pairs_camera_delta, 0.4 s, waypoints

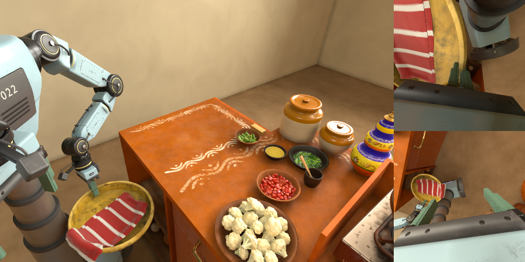R -265 129 398, 0 81 59, -16 58 -80, 110. L -405 243 1027, 18 89 41, -69 -18 70, 5. Camera 1486, 0 -81 -59

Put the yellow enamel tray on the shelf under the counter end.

R: position x=+0 y=+0 z=+0 rotation rx=+0.0 ry=+0.0 rz=+0.0 | L: position x=-41 y=+22 z=+92 rotation rx=-0.2 ry=-16.3 rz=-13.2 grip=-5
